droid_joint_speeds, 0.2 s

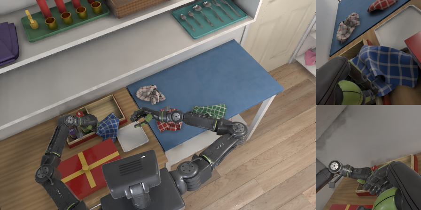R joints 65 77 -73 123 136 -14 25, 430 -127 1048, -9 97 -24, 100 10 0, 30, tips 15 25 125, 21 69 125, 4 70 125, -12 70 122, -28 72 109. L joints 78 24 -83 57 111 -62 -56, 596 77 863, 0 -3 -100, -18 98 -3, 0, tips 14 -44 125, 23 -48 125, 3 -50 127, -13 -47 122, -28 -48 109. Torso joints 377. Base. Camera -220 8 2206, 50 -21 -84, -43 -90 -4

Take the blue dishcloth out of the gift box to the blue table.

[0.00, 0.00, 0.00, 0.00, 0.00, 0.00, 0.00, 0.69, 0.000, 0.000, 0.000, 0.000, 0.000, 0.000, 0.000, 0.000, 0.000, 0.000, 0.000, 0.000, 0.000, 0.000, 0.000, 0.00, -0.01, 0.01, -0.04, 0.01, -0.01, -0.03, 1.00, 0.000, 0.000, 0.000, 0.000, 0.000, 0.000, 0.000, 0.000, 0.000, 0.000, 0.000, 0.000, 0.000, 0.000, 0.000, 0.000, 0.000, 0.000, 0.00]
